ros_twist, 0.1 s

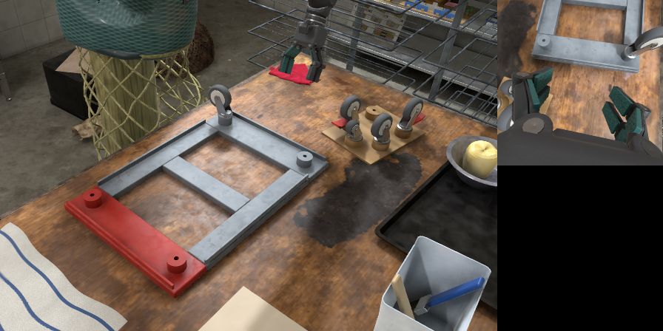R 673 -117 178, 0 -50 -86, -95 28 -16, 95. Base. Camera 1150 -1323 876, -36 69 -63, 87 49 4

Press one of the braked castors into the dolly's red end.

twist: {linear: {x: 0.193, y: 0.068, z: 0.008}, angular: {x: 0.71, y: 0.00, z: -0.04}}
gripper: {position: 0.095}
cmd_vel: {linear: {x: 0.000, y: 0.000}, angular: {z: 0.00}}
